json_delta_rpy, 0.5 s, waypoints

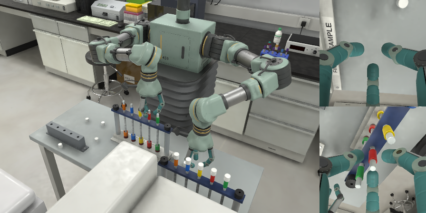R 466 90 215, 1 0 -100, -100 0 -1, 29, tips 0 -22 147, 19 11 146, -19 11 146. L 505 326 99, 0 0 -100, -81 -59 0, 29, tips 0 22 147, 19 -11 147, -19 -11 147. Base. Camera 1181 557 831, -71 -42 -57, -51 86 1

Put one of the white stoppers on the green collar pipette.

{"right": {"position": {"x": 17.8, "y": -66.9, "z": 76.6}, "rotation": {"roll": 0.0, "pitch": 0.0, "yaw": -16.3}, "thumb": {"thumb_x": 0.0, "thumb_y": 0.4, "thumb_z": -0.5}, "index": {"index_x": -0.5, "index_y": -0.3, "index_z": 0.0}, "middle": {"middle_x": -0.1, "middle_y": 0.2, "middle_z": 0.0}}, "left": {"position": {"x": -82.6, "y": 16.6, "z": -20.4}, "rotation": {"roll": -0.1, "pitch": -0.3, "yaw": -21.2}, "thumb": {"thumb_x": 0.0, "thumb_y": 0.5, "thumb_z": 0.1}, "index": {"index_x": 0.3, "index_y": -0.1, "index_z": 0.0}, "middle": {"middle_x": -0.4, "middle_y": -0.1, "middle_z": 0.1}}}
